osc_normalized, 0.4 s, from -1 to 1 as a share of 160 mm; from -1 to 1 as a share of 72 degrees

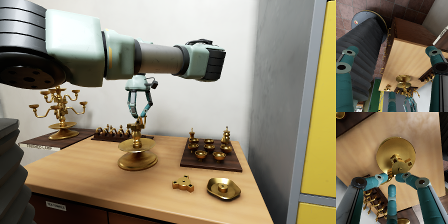R 334 -450 1082, -1 6 -100, 9 99 6, 20, tips 0 -18 146, 14 8 146, -16 9 146. L 429 73 1153, -14 -28 -95, 99 4 -15, 142, tips 0 82 147, 71 -41 147, -71 -41 147. Base. Camera -272 -296 1198, 89 -42 -18, -43 -90 -2

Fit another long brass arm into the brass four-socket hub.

[0.455, 0.197, 0.006, -0.002, 0.003, -0.020, 0.68, 0.000, 0.000, 0.000, 0.000, 0.000, 0.000, 0.000, 0.000, 0.000, -0.002, 0.001, 0.001, 0.000, 0.000, 0.000, -1.00, 0.000, 0.000, 0.000, 0.000, 0.000, 0.000, 0.000, 0.000, 0.000, 0.000, 0.000, 0.000]
